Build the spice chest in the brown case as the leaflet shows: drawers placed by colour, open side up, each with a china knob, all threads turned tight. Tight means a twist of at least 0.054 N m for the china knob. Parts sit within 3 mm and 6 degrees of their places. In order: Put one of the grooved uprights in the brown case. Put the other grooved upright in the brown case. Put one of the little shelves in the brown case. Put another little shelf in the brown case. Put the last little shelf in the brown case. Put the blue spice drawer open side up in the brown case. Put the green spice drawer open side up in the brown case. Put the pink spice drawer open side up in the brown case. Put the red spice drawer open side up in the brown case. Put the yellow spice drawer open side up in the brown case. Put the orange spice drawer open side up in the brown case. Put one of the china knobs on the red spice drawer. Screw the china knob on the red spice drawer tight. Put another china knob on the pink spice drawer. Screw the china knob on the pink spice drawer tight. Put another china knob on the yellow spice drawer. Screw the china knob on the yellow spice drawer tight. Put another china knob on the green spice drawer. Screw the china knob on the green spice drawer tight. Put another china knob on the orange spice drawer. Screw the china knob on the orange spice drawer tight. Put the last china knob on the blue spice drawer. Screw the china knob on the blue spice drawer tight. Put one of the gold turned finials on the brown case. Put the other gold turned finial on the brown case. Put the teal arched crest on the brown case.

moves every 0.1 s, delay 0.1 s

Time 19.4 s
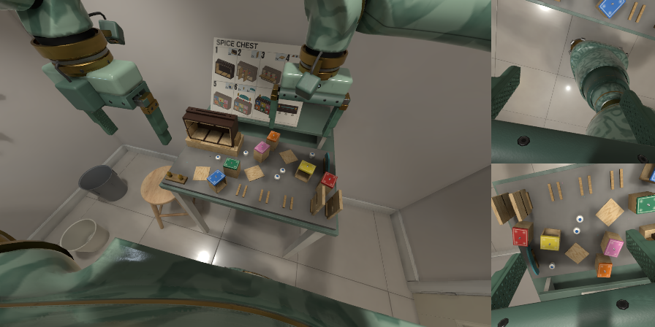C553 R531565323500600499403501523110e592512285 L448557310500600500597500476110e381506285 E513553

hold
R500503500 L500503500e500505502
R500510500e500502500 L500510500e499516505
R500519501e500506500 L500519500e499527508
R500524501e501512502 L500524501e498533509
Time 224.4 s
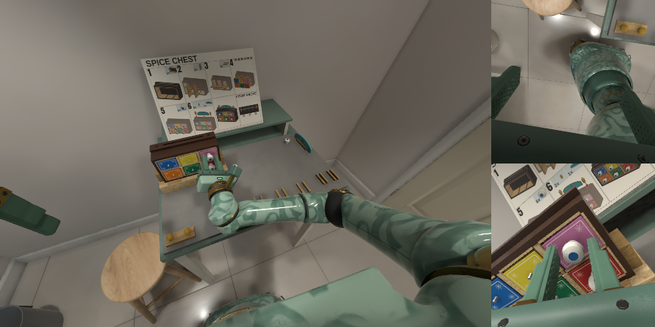C548 R470599348465500594589531533031e561596299 L419558269500600500596500526110e368515219 E484548

R500500500519500447500e495479519
R499499500519500447500
R499499500520500446500
R500500499519500447500
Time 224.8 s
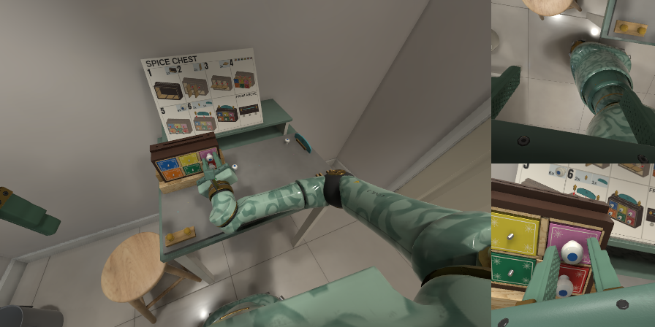C548 R470600348465501594581450530031e560587308 L419559269500600500596500526110e368515219 E484548

R500500499519500447500e490476516
R500499500519500447500
R500499500520500447500
R500499499520500447500
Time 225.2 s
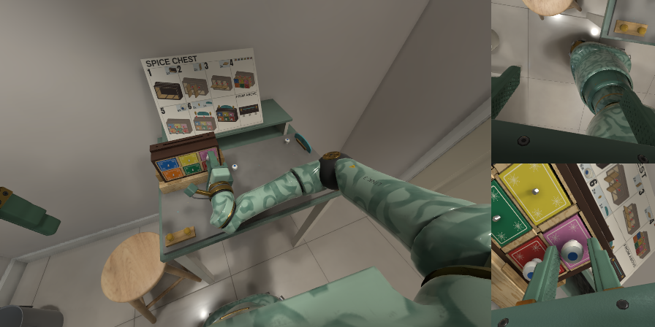C548 R470600348465501594518402507031e556577314 L419558269500600500596500526110e368515219 E484548

R500500500519500447500e485474511
R500500500519500447500
R500499500519500447500
R499499499518501451500
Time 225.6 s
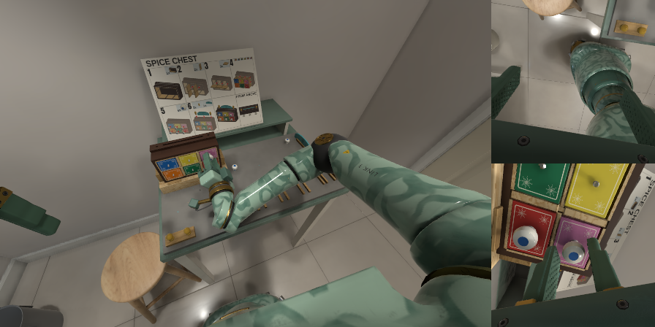C548 R470600348465500594444420479031e550567319 L419558269500600500596500526110e368515219 E484548

R500499499512501469500
R500500500504500488496
hold
R500499499499500501496
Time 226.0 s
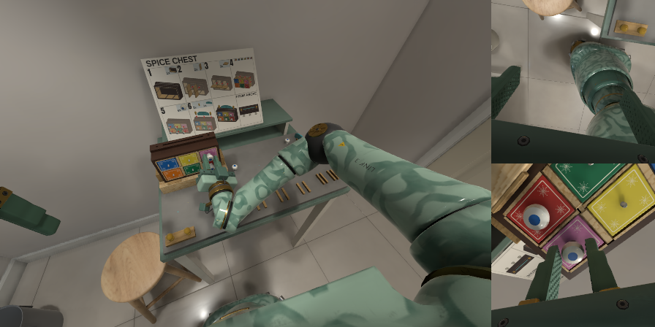C548 R470600348465500594418451470027e545561320 L419558269500600500596500526110e368515219 E484548

R500499499
R500500500500500500496
R500500500
R500500500499500504500
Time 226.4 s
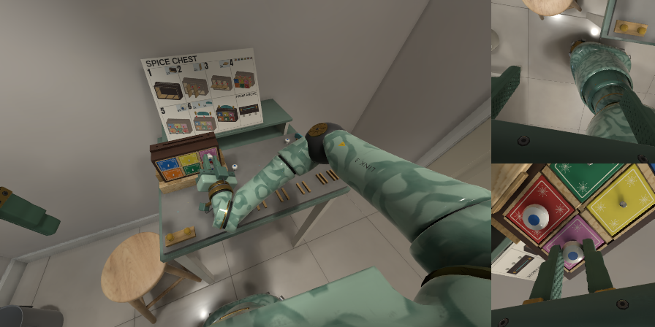C548 R470600348465501594419450470022e545560320 L419558269500600500596500526110e368515219 E484548

R500500500491500523500
R501500500483500543496
R501500500480500553500e516524494
R501500500480501555500
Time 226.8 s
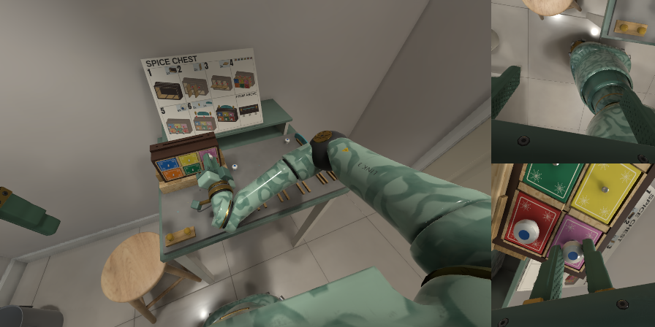C548 R470600348465501594447417481022e549565319 L419558269500600500596500526110e368515219 E484548

R501499500479500556500
R501499500480500555500
R500500500480500555500e512523487
R500500500480500555500
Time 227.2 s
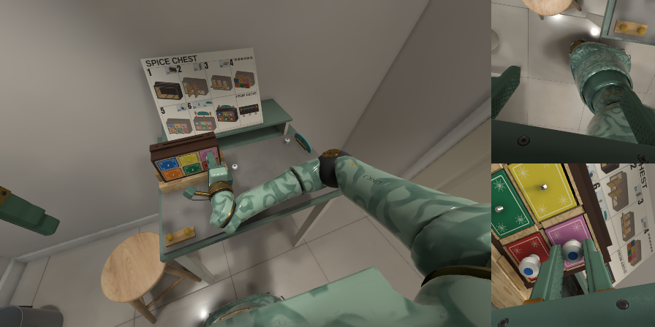C548 R470600348465501594525404511022e555576315 L419558268500600500596500526110e368515219 E484548

R500499500480500555500
R501500500480501555500
R501500500480501555500e507522484
R501500500480500556500
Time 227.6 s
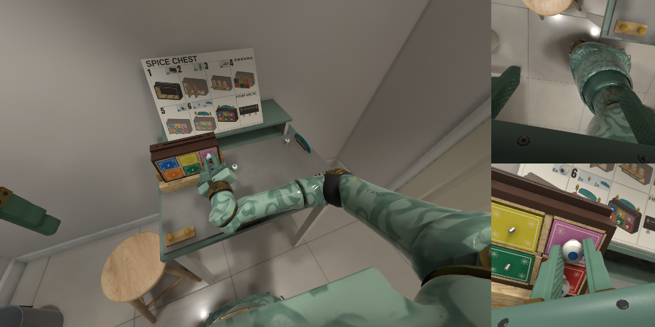C548 R470600348465501594585459532022e559587308 L419558269500600500596500526110e368515219 E484548

R500499500480500555500
R500499500480501555500e502520480
R500499500480501555500
R500500500480501555500
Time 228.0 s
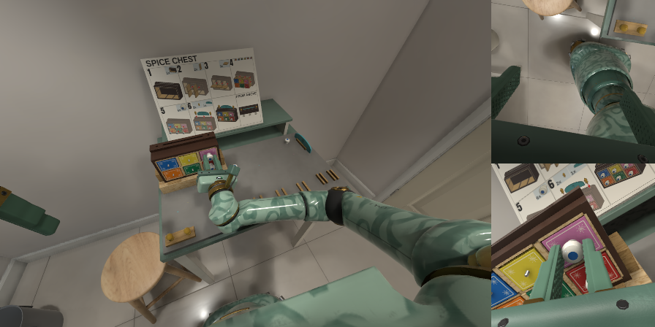C548 R470599348465501594588534533022e561595300 L419558269500600500596500526110e368515219 E484548

R501500500480501554500e499517478
R501500500480500555500
R501500500480501555500
R501501500480501553500e495515477
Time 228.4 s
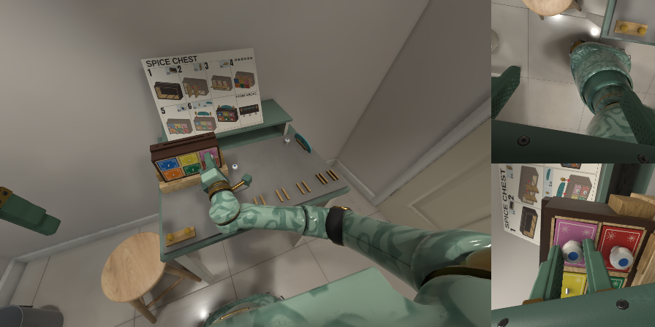C548 R470599348465500594524597509023e561603291 L419558269500600500596500526110e368515219 E484548

R500501500482500546500
R500501500486500536500
R500501499488500532500
R500500499488500530500
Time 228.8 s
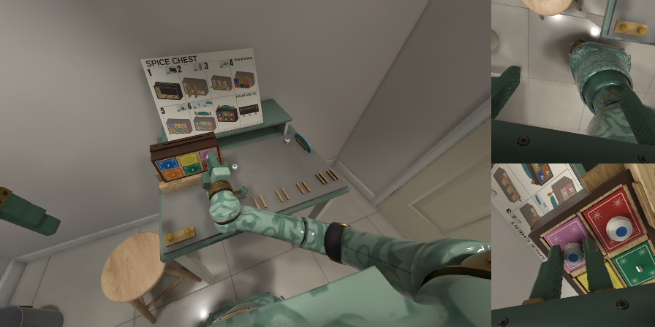C548 R470599348465500594462591486023e559608282 L419558269500600500596500526110e368515219 E484548

R500500499489500529500e496506488
R499500499490500527500
R500500499494500517500
R500500499497500507511
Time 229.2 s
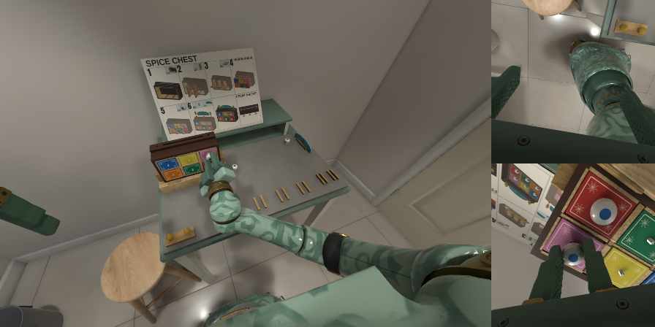C548 R470599348465500594430567474023e557611277 L419558269500600500596500526110e368515219 E484548

hold
hold
hold
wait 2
R505499490499500498500
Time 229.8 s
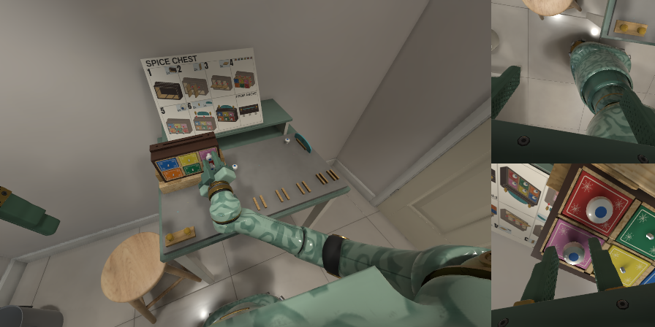C548 R470599348465501594429565473034e557611275 L419558269500600500596500526110e368515219 E484548

R510499482497500496500
R515503486491499491500
R519508497486499484500e510499501
R523512506482498479500e507496509
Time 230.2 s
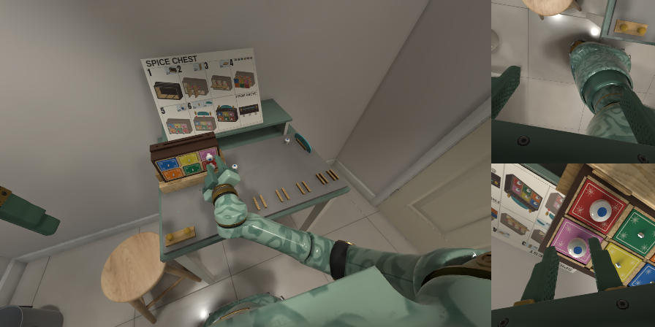C548 R473599343465509593433568469034e560612272 L419558269500600500596500526110e368515219 E484548

R524513510479496476504e501495513
R522513511477494475500e494494516
R520513512476492475500e486492519
R518512513476490476500e480490521
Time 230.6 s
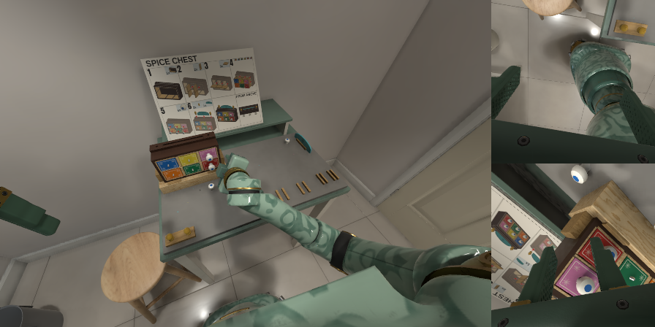C548 R484606347470551581464573441038e561610277 L419558269500600500596500526110e368515219 E484548

R516512513475489478500e474488522
R513511514474488479500e469484524
R509510514474487481500
R506509514475486482500
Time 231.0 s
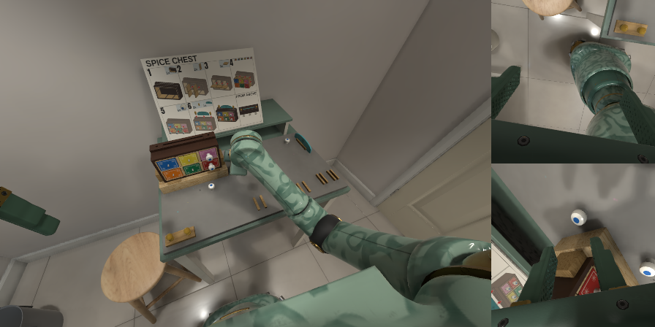C548 R490611354480583552498553415038e552605287 L419558269500600500596500526110e368515219 E484548

R503509513475486484500
R499507512476486486500
R496506510479487489500
R495505506483490492500
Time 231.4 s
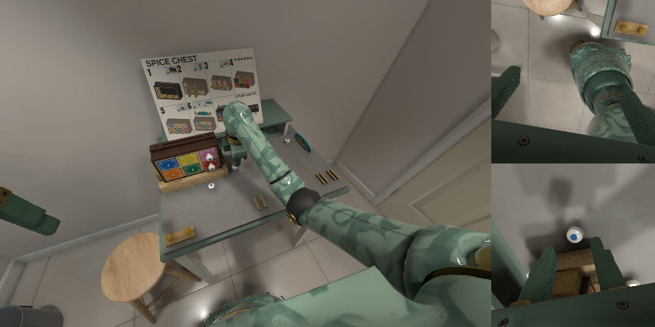C548 R491615359494599516526517405038e537593298 L419558269500600500596500526110e368515219 E484548

R497505502488494495500
R499503500494497497500
hold
hold
